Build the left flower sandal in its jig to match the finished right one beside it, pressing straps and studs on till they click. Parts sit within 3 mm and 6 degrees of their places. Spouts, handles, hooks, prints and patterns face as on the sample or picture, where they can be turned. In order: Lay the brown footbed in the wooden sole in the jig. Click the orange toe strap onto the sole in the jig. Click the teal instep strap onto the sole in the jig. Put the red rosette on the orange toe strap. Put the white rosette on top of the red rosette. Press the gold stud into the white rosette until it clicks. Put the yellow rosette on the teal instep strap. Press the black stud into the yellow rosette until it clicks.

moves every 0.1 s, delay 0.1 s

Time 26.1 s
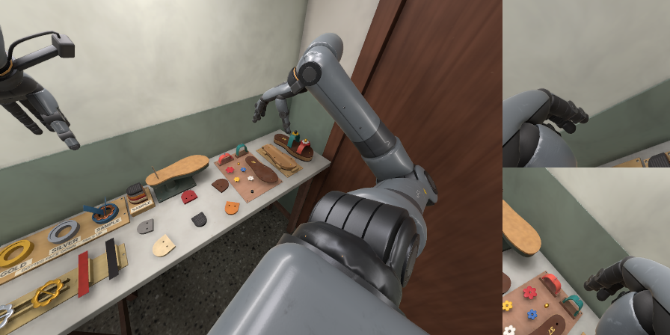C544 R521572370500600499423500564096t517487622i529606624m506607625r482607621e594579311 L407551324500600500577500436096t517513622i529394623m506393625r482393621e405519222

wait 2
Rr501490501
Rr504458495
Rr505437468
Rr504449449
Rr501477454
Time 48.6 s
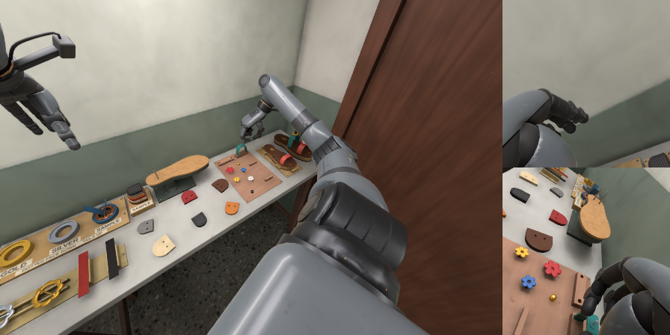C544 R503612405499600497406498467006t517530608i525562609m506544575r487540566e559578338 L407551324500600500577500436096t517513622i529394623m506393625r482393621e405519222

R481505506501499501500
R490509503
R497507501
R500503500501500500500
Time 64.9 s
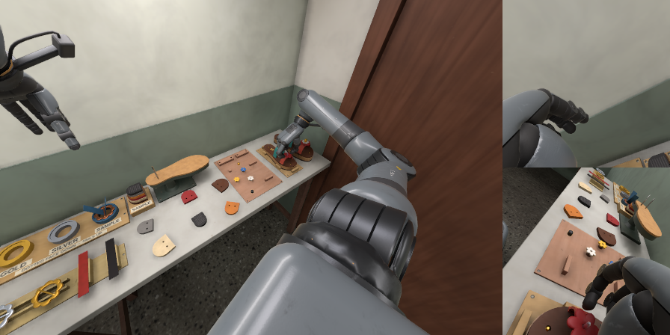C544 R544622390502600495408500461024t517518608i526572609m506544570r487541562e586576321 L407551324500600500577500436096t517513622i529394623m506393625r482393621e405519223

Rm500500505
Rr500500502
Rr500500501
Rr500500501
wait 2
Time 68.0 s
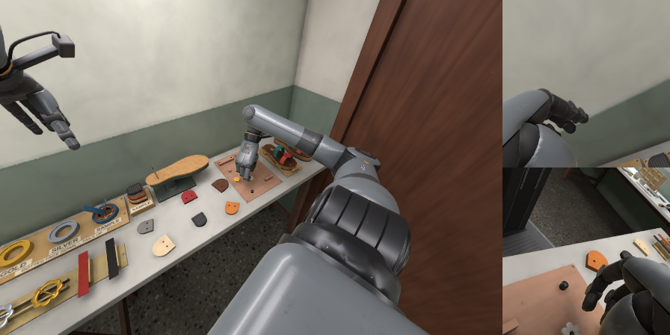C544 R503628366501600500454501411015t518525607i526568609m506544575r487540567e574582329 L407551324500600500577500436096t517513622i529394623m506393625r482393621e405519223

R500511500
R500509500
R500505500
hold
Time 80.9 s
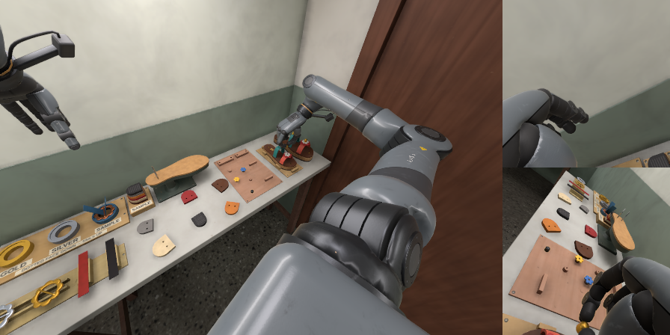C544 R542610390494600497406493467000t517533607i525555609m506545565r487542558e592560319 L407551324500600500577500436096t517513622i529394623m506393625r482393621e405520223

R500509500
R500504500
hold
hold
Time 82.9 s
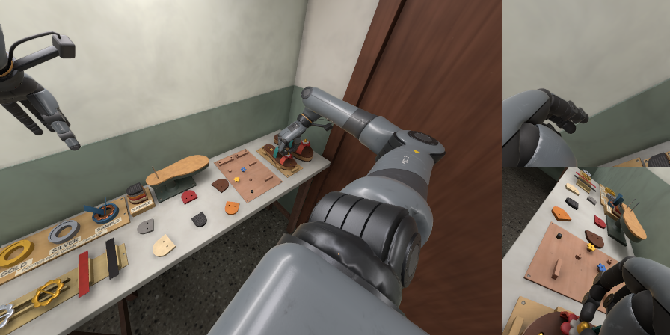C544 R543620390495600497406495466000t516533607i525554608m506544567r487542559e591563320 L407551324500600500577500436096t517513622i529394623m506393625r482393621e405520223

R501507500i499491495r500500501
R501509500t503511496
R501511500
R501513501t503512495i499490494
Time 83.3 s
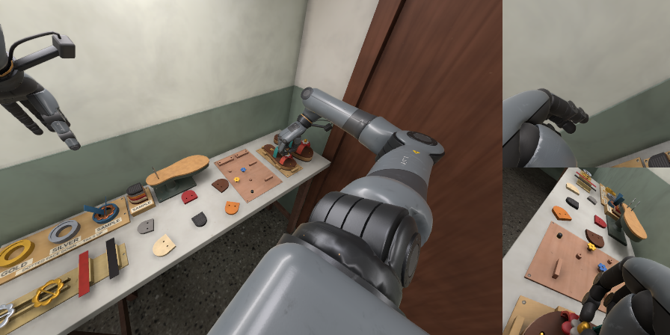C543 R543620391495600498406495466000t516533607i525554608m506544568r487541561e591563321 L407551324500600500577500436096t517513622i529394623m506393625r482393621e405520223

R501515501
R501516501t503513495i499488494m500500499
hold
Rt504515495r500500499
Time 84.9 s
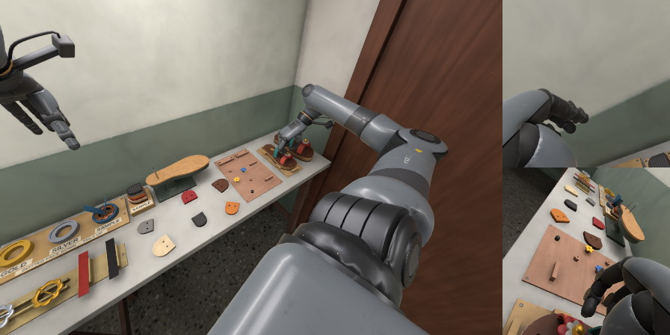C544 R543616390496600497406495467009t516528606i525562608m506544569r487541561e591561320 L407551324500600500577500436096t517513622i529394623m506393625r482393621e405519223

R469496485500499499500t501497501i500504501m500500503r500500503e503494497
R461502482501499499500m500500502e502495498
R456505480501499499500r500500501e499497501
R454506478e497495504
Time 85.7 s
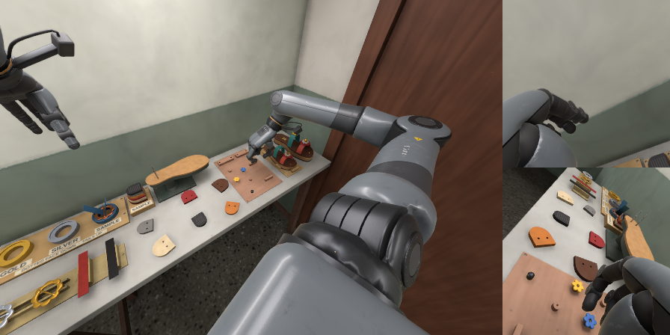C544 R509617374500600498407499464015t517524607i526568609m506544575r487540567e588555324 L407551324500600500577500436096t517513622i529394623m506393625r482393621e405519223

R457508480501499500500
R464511483501499500500
R473513488501499500500
R485515494
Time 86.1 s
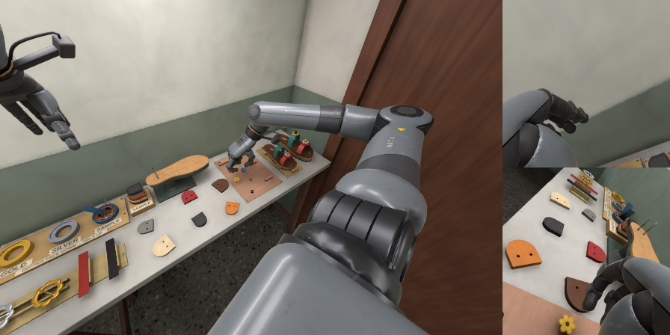C544 R492621366501600499408501462015t517524607i526568609m506544575r487540567e582552329 L407551324500600500577500436096t517513622i529394623m506393625r482393621e405519223

R495515498e495507505
R500511500500500500500
hold
R500500500
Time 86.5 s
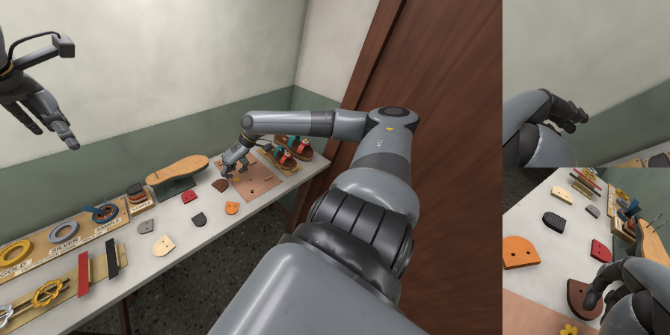C544 R489626365501600500408501462015t517524607i526568609m506544575r487540567e580554330 L407551324500600500577500436096t517513622i529394623m506393625r482393621e405519222

hold
R500501500
R500506500
R500511501
R500513501
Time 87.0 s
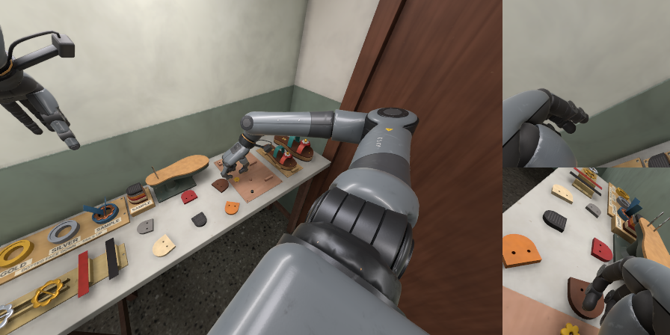C544 R490627365501600500408501462015t517524607i526568609m506544575r487540567e580555330 L407551324500600500577500436096t517513622i529394623m506393625r482393621e405519223

R500512500500499500500
R499510499
R500507500
R500504500
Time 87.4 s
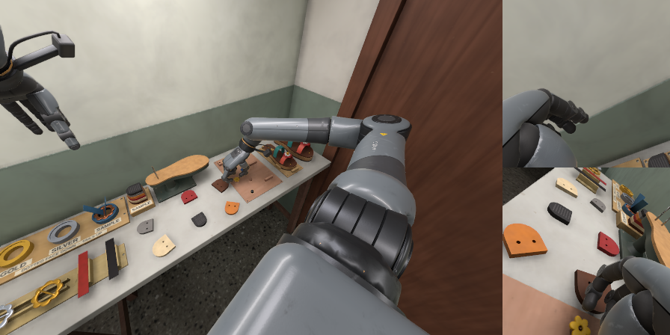C544 R489633365501600499408501461015t517524607i526568609m506544575r487540567e580559331 L407551324500600500577500436096t517513622i529394623m506393625r482393621e405519223

hold
hold
Rt500502501i500497500
Rt500505501i499495500
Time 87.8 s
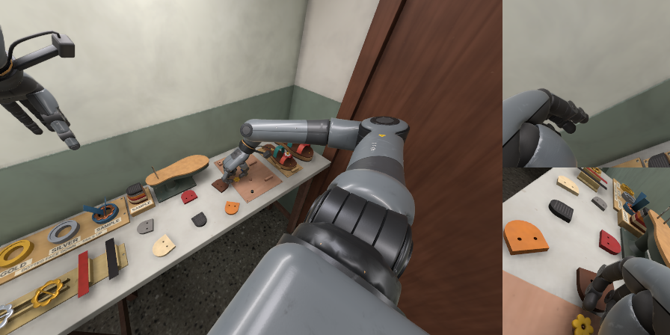C544 R489633365501600500408501461015t517525607i526568609m506544575r487540567e580560331 L407551324500600500577500436096t517513622i529394623m506393625r482393621e405519223

Rt500504500
Rt500503500i499495500
Rt500502500i499495500
Ri499495500
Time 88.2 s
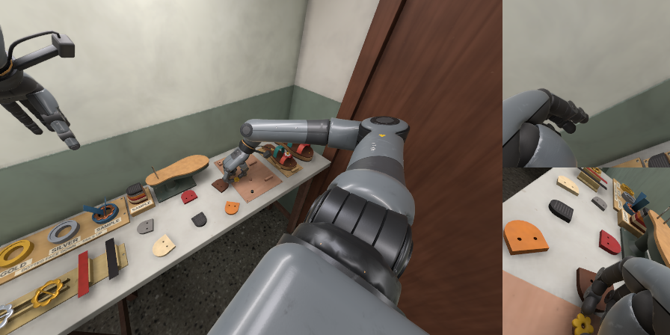C544 R489633365501600500408501461008t517529608i525562609m506544575r487540567e580560331 L407551324500600500577500436096t517513622i529394623m506393625r482393621e405519223

Rt500498499i500499499
Rt501501498i500498498m500500499r500500499
Rt501503498i500497498m500500497r500500497
Rt501504499
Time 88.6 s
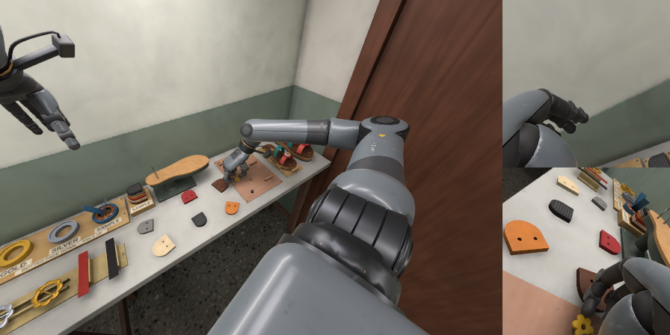C544 R489633365501600500408501461008t517528607i525561609m506544574r487540565e580560331 L407551324500600500577500436096t517513622i529394623m506393625r482393621e405519223

Rt501504499i500495499m500500497r500500497
Rt501505498i500495498m500500497r500500497
Rm500500497r500500497
R500499500m500500497r500500497
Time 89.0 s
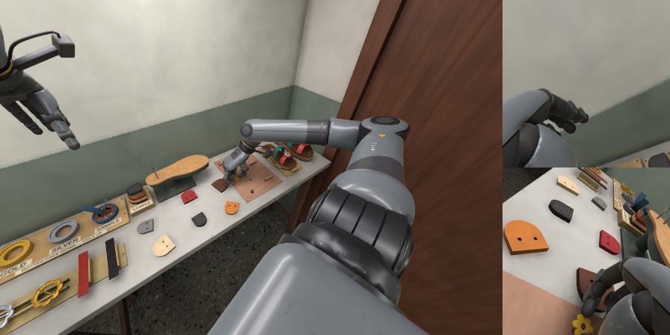C544 R489633365501600500408501461007t517529608i525560609m506544570r487540561e580560331 L407551324500600500577500436096t517513622i529394623m506393625r482393621e405519223

R500496500
R501491500m500500497r500501497
R503487501
R507484505m500500497
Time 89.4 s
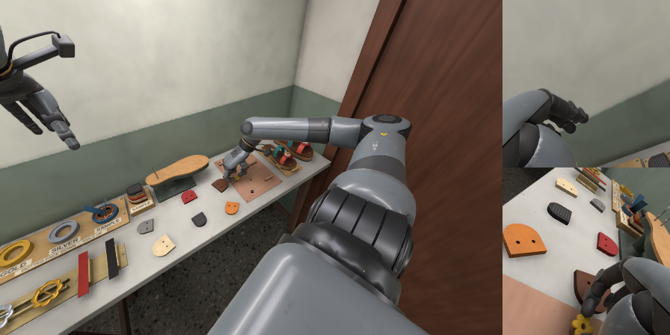C544 R490631366501600500408501461007t517529608i525560609m506544567r487541558e580558330 L407551324500600500577500436096t517513622i529394623m506393625r482393621e405519223

R517482513i500495497r500501499
R527481520e506482494
R534481525m500501499r500501499
R537482527
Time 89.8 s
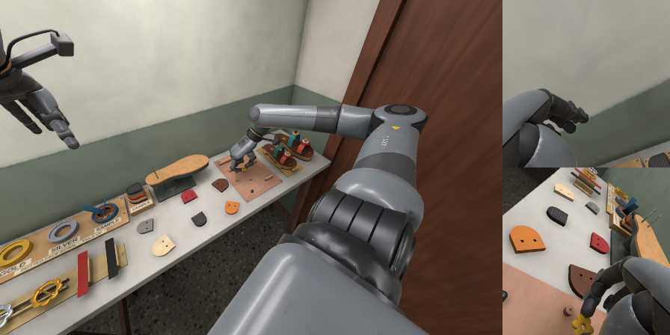C544 R500621374501600500408501461007t517529608i525560609m506544564r487542557e583550328 L407550324500600500577500436096t517513622i529394623m506393625r482393621e405519223

R538482528
R539483528e504500497
R539483529e501499499
R538483529e498497501
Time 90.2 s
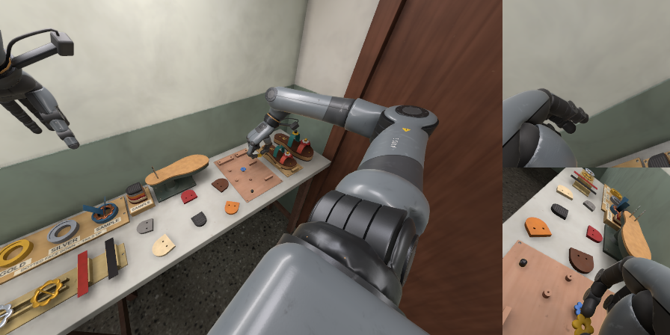C544 R517615386501600500408500461008t517529608i525560609m506545564r487542557e585552326 L407551324500600500577500436096t517513622i529394623m506393625r482393621e405519223

R537483528e495498504
R536484527e493499506
R531488523e492501507
R524492518e492501507
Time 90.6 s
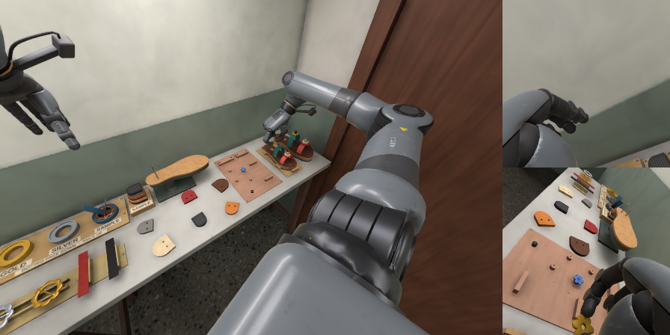C544 R532608397501600499408500461008t517529608i525560609m506545564r487542557e582552329 L407551324500600500577500436096t517513622i529394623m506393625r482393621e405519222

R515500511
R508507506
R503507502500499499500
hold
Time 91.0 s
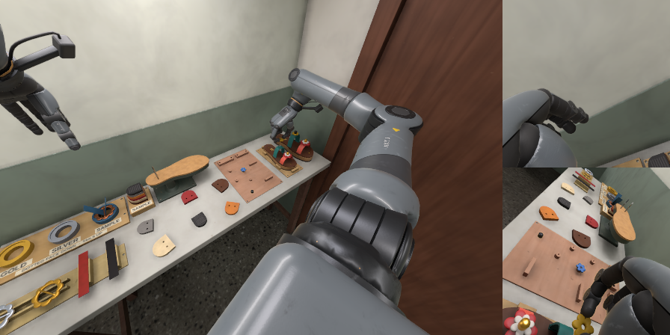C544 R536610400501600499408501460008t517529608i525560609m506545564r487542557e580554330 L407551324500600500577500436096t517513622i529394623m506393625r482393621e405519222

hold
hold
R500507500501501499500
R500514501502502498500
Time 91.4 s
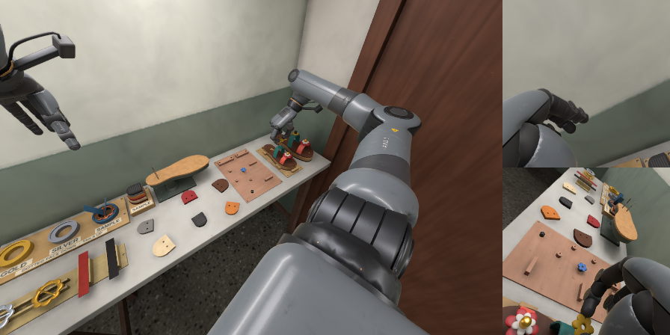C544 R536611400502600500408502460008t517529608i525560609m506545564r487542557e581554330 L407551324500600500577500436096t517513622i529394623m506393625r482393621e405519223

R500515501502502497500
R500512500
R500509499
R500506500500501500500
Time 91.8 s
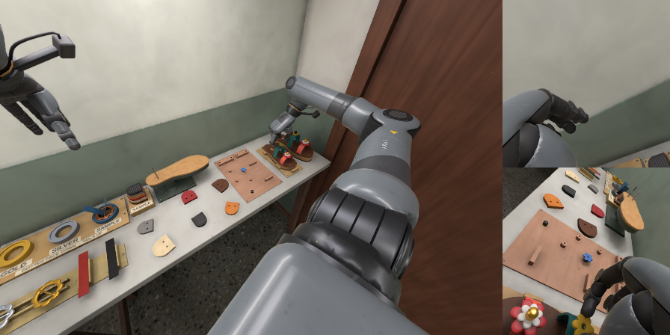C544 R536616400505600501408505462008t517529608i525560609m506545564r487542557e581556330 L407551324500600500577500436096t517513622i529394623m506393625r482393621e405519223

R500505500
R500505500
hold
hold
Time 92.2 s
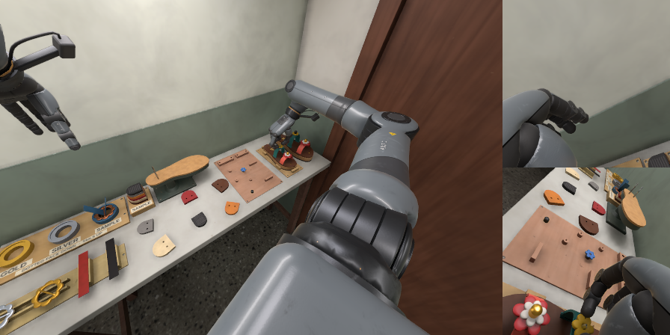C544 R536618400505600501407505463008t517529608i525560609m506545564r487542557e581557330 L407551324500600500577500436096t517513622i529394623m506393625r482393621e405519223

hold
Rt500502499i500497499
Rt500500499i500499500
Rt500499500i500501500
Rt500498500i500502500
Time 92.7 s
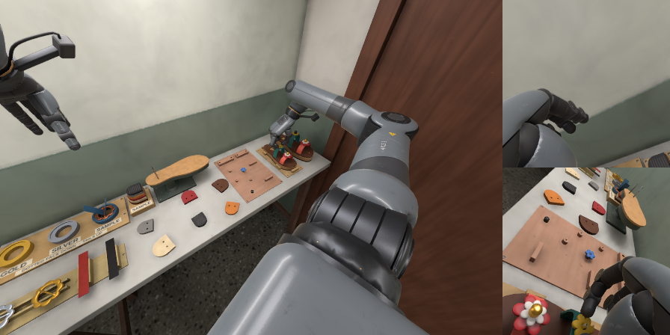C544 R536618400505600501407505463008t517528608i525560609m506545564r487542557e581557330 L407551324500600500577500436096t517513622i529394623m506393625r482393621e405519223

Rt500497500i500503499
Rt500495500i500507500m500499503r500499502
Rt500497500m500500506r500499505
Rt500499500m500500506r500498507
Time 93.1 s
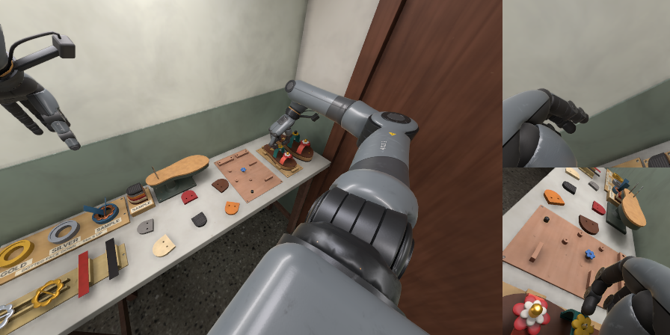C544 R536618400505600501407505463014t517524607i526566609m506544565r487542558e581557330 L407551324500600500577500436096t517513622i529394623m506393625r482393621e405519223

Rm500500506r500499506
Rm500499505r500500505
Rr500500503
Rm500500502
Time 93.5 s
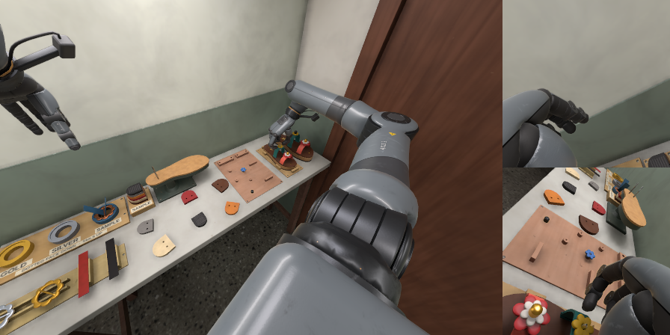C544 R536618401505600501407505463016t517524607i526568609m506544573r487540565e581557330 L407551324500600500577500436096t517513622i529394623m506393625r482393621e405519223

R500497500
R500491500m500500501
R497488495
R493489487500500501500e508485494
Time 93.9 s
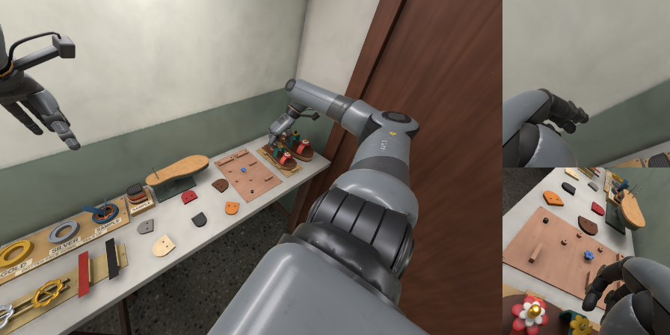C544 R536616401505600501407505463016t517524607i526568609m506544574r487540566e581556330 L407551324500600500577500436096t517513622i529394623m506393625r482393621e405519222

R486494477499500502500
R479501467499501502500
R475507460499501503500t501503500i500498500
R474510457499501503500i500497499m500500499
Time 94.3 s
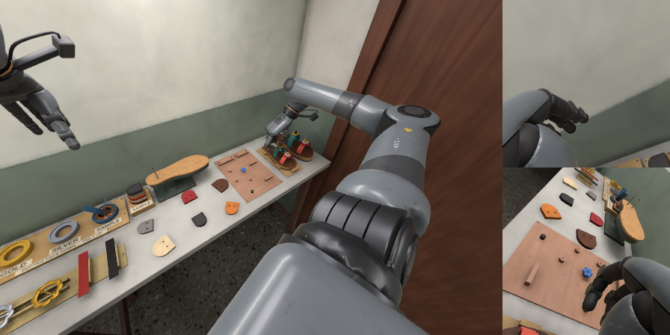C544 R530614391503600501407503463015t517524607i526568609m506544575r487540566e586551325 L407551324500600500577500436096t517513622i529394623m506393625r482393621e405519223

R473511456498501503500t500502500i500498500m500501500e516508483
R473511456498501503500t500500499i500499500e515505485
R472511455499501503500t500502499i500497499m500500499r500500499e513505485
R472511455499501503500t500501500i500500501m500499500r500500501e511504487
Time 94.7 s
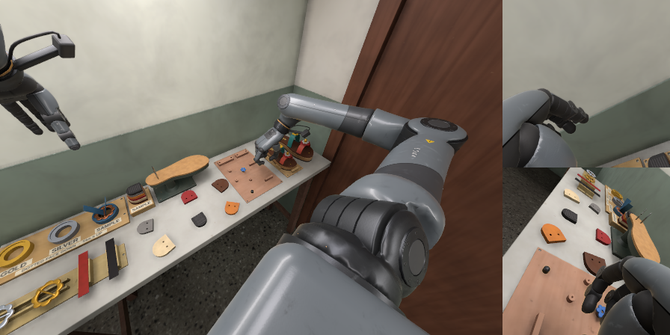C544 R517619370499600499406498465012t517526607i526566609m506544575r487540566e595555316 L407551324500600500577500436096t517513622i529394623m506393625r482393621e405519223

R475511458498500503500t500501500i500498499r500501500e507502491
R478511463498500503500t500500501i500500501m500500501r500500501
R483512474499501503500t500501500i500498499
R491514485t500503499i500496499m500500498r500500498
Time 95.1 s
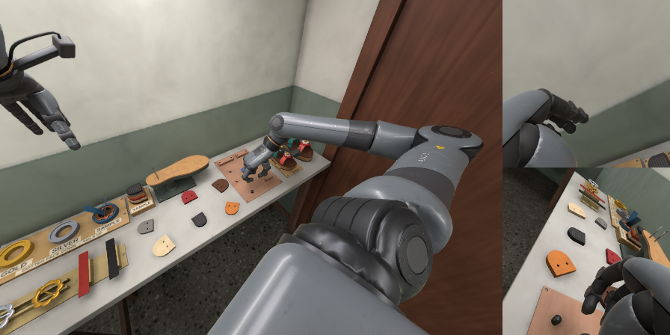C544 R507624354495600497406494466010t518528607i526564609m506544575r487540567e597556313 L407551324500600500577500436096t517513622i529394623m506393625r482393621e405520223

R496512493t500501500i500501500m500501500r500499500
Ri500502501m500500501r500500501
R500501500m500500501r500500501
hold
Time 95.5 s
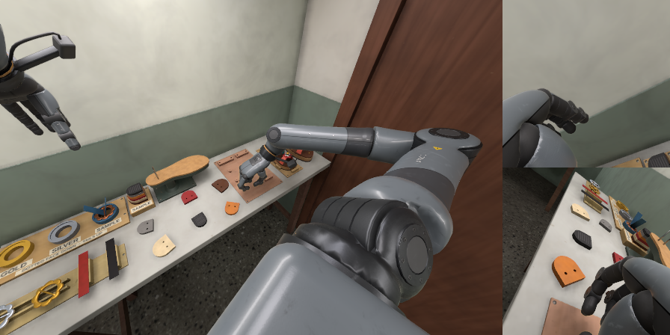C544 R505628351494600497406493466008t518529607i525564609m506544575r487540566e597556313 L407551324500600500577500436096t517513622i529394623m506393625r482393621e405519222

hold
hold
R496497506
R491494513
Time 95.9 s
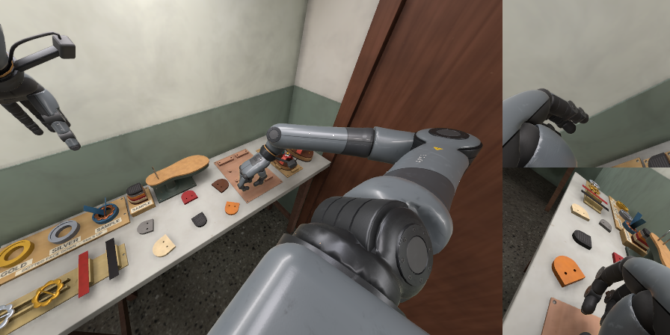C544 R505628351494600497406493466009t517529607i526564609m506544575r487540567e597556314 L407551324500600500577500436096t517513622i529394623m506393625r482393621e405519223

R486491520e485491518
R483490524e480487523
R485491521
R490493515
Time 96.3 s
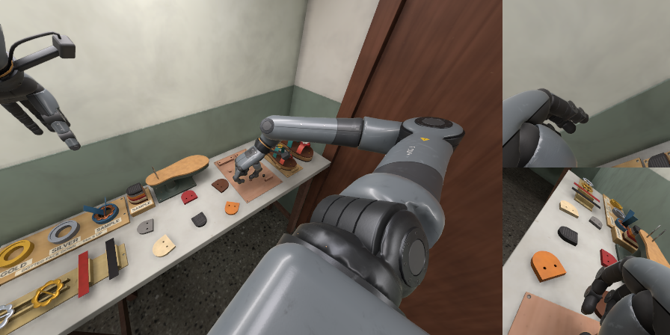C544 R499624360494600497406493466009t517529607i526564609m506544575r487540567e590552322 L407551324500600500577500436096t517513622i529394623m506393625r482393621e405519222

R495496507
hold
R500500500
hold
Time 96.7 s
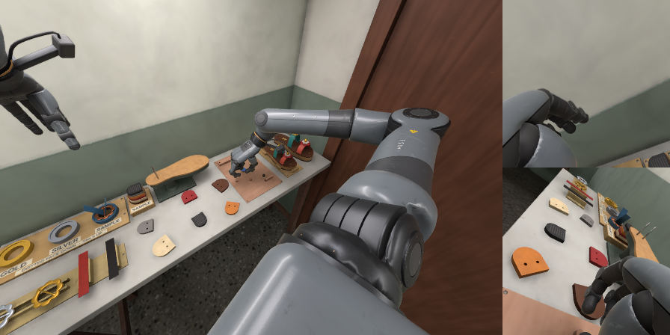C544 R497623363494600497406493466009t517529607i526564609m506544575r487540567e588551323 L407551324500600500577500436096t517513622i529394623m506393625r482393621e405519223

R501500500
R508500503
R516501507
R527502513e509509492
R536503517e510508490
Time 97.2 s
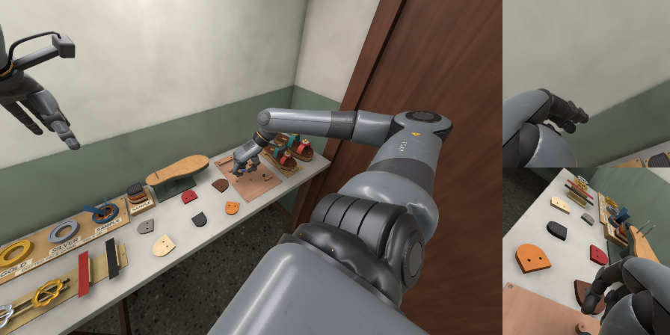C544 R502623365494600497406493466009t517529607i526564609m506544575r487540567e591554321 L407551324500600500577500436096t517513622i529394623m506393625r482393621e405519223

R536504517
R532506514
R521509509
R510511505
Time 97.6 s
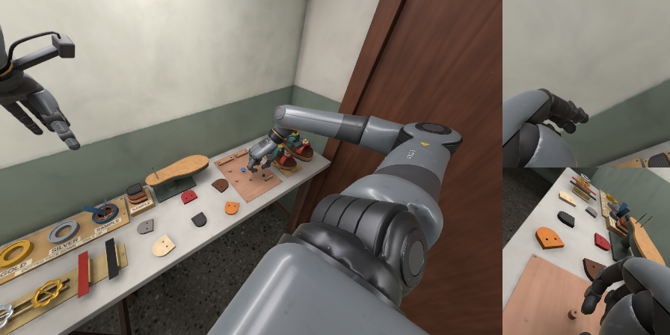C544 R515625371493600497406493467009t517529607i526564609m506544575r487540567e593557318 L407551324500600500577500436096t517513622i529394623m506393625r482393621e405519223

R503508502
hold
hold
hold
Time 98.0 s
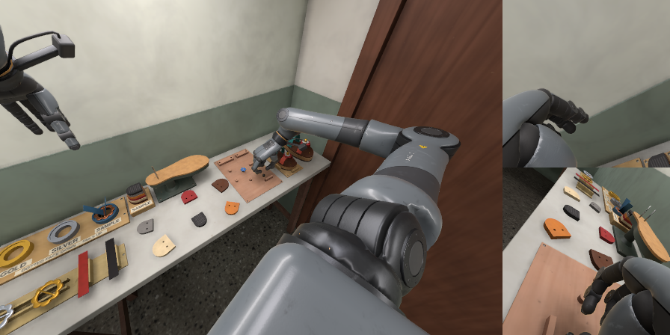C544 R517628372494600497406493466009t517529607i526564609m506544575r487540567e593559318 L407551324500600500577500436096t517513622i529394623m506393625r482393621e405519223

hold
R500505501
R500511501
R500513501e496501504
R500513500500499500500e497501503
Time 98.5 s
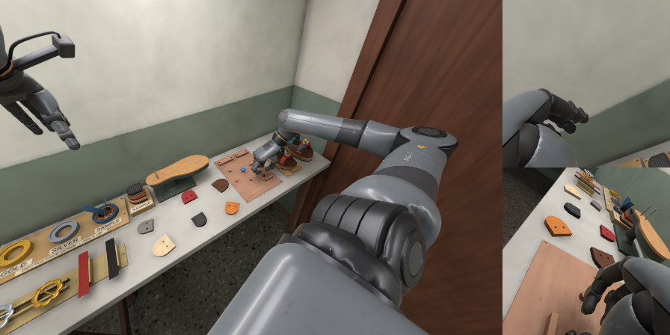C544 R517631373494600497406493466009t517529607i526564609m506544575r487540567e593559319 L407551324500600500577500436096t517513622i529394623m506393625r482393621e405519223

R500510500e498502502
R500507499e499503501
R499503500e499500501
hold
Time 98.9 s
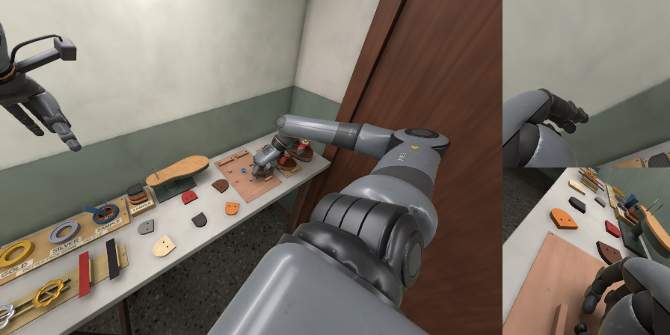C544 R517635372494600497406493466009t517529607i526564609m506544575r487540567e592560319 L407551324500600500577500436096t517513622i529394623m506393625r482393621e405520222

hold
Rt500503500i500497500
Rt500505500i500495500
Ri500495500
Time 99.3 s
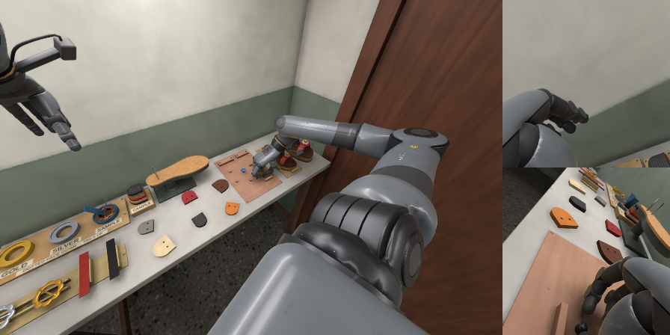C544 R517635373494600497406493466005t517531607i525562609m506544575r487540567e592560319 L407551324500600500577500436096t517513622i529394623m506393625r482393621e405520222

Ri500495500
Ri500495500
Rt500502500i500495500
Rt500503500i500497500
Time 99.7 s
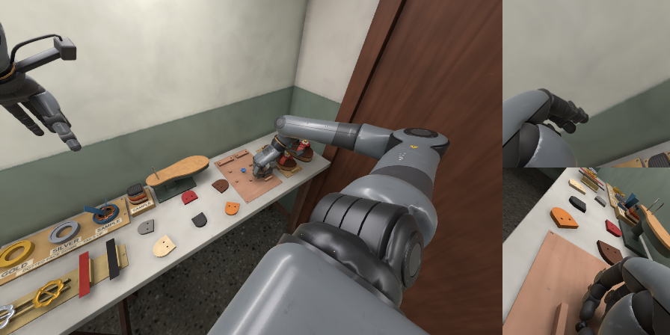C544 R517635373494600497406493466000t517534608i525556609m506544575r487540567e592560319 L407551324500600500577500436096t517513622i529394623m506393625r482393621e405520223

Rt500500499i500499498
Rt501502498i500497497m500500497r500500497
hold
Rt501504499i500496499m500500497r500500497
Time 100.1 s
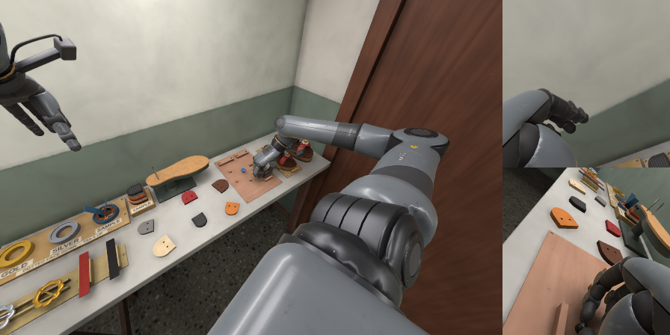C544 R517635373494600497406493466000t517534607i525555608m506544573r487540565e592560319 L407551324500600500577500436096t517513622i529394623m506393625r482393621e405520223

Rm500500497r500500497
Rm500500497r500500497
Rm500500497r500500497
Rm500500497r500500497
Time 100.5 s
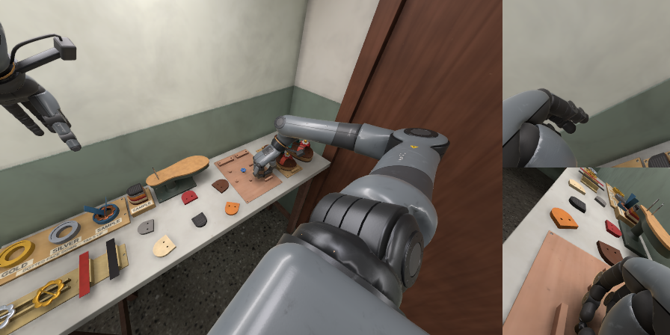C544 R517635373494600497406493466000t517534608i525555609m506544569r487540561e592560320 L407551324500600500577500436096t517513622i529394623m506393625r482393621e405520223

hold
R501496500m500500497r500501498
R501491500
R500485501
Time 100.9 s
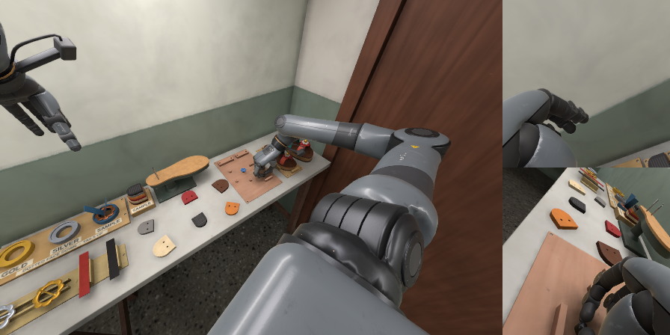C544 R518634372494600497406493466000t517534608i525555609m506544566r487541558e592560319 L407551324500600500577500436096t517513622i529394623m506393625r482393621e405520222

R502480503
R508475512
R515472522
R520472531e493492509
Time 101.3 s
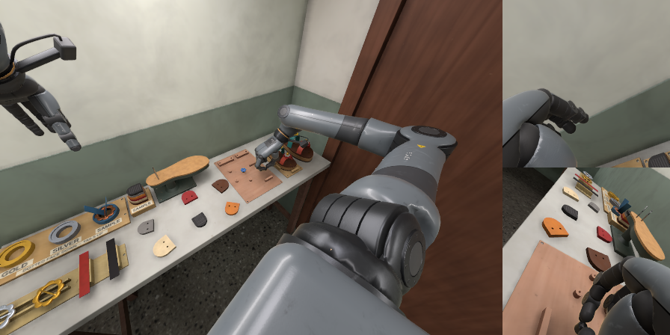C544 R521624378494600497406493466000t517534608i525555609m506544565r487541558e592559319 L407551324500600500577500436096t517513622i529394623m506393625r482393621e405520223

R523473535e489490514
R524474536e486492515
R523475535e483491515
R520480529
